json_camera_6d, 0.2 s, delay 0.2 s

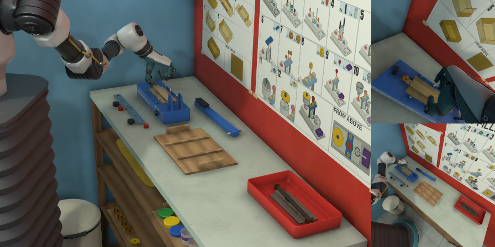R -91 -148 2150, 2 91 41, 92 -18 35, 24, tips 16 20 107, 16 74 107, 6 44 74, -10 40 66, -21 39 59. Base. Camera 859, 0 -91 -42
{"arm": {"position": [-0.091, -0.148, 2.150], "rotation": [-0.390, -0.370, 0.843, 0.920, -0.179, 0.347], "gripper": 0.024, "thumb": [0.016, 0.020, 0.107], "index": [0.016, 0.074, 0.107], "middle": [0.006, 0.044, 0.074], "ring": [-0.010, 0.040, 0.066], "little": [-0.021, 0.039, 0.059]}, "base": [0.000, 0.000, 0.000]}

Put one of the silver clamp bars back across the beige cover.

{"arm": {"position": [-0.090, -0.148, 2.145], "rotation": [-0.390, -0.373, 0.842, 0.921, -0.179, 0.347], "gripper": 0.024, "thumb": [0.017, 0.020, 0.106], "index": [0.016, 0.074, 0.107], "middle": [0.006, 0.044, 0.074], "ring": [-0.010, 0.040, 0.066], "little": [-0.021, 0.039, 0.059]}, "base": [0.016, 0.015, 0.011]}
